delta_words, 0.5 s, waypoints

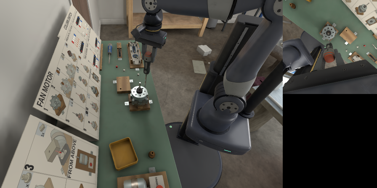R 50 394 560, -1 100 0, -90 -1 44, 30. Base. Camera 652, 4 75 67, 100 -5 0

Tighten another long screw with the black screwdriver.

R right 3 down 12 near 4 cw 40 close 9 B500500500
